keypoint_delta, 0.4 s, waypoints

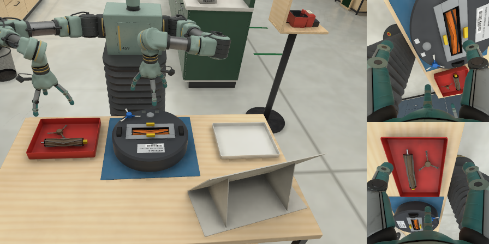R -506 739 948, 0 100 0, 41 0 91, 142, tips 0 -82 146, 71 41 146, -71 41 147. L -96 700 1007, 0 100 0, 26 0 -97, 142, tips 0 82 147, 71 -41 146, -71 -41 146. Base. Camera 1720, 4 65 76, 100 -6 0

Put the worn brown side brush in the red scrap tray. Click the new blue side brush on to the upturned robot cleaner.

done
